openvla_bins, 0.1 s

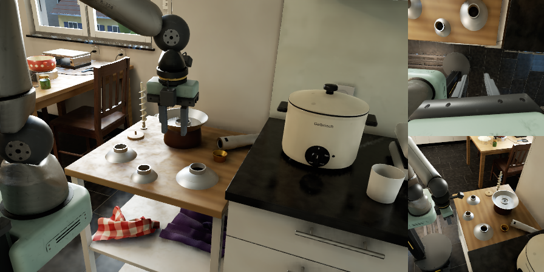R -72 -18 770, -2 88 48, 97 12 -19, 38. Base. Camera 1411, 4 -91 -42

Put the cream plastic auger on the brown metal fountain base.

122 121 147 131 122 124 88 128 128 128
